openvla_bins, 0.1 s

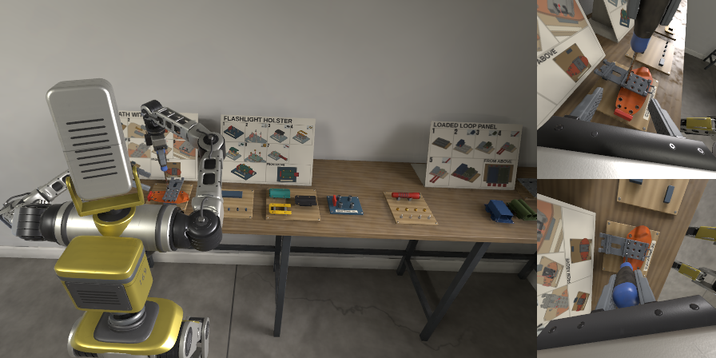R -418 -78 1294, -3 79 61, 40 57 -72, 29. L -493 9 1336, 77 36 53, 25 59 -77, 80. Base. Camera 916, 4 -80 -60

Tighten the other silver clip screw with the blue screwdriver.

130 128 129 127 148 145 47 128 128 128 128 128 128 185 128 128 128
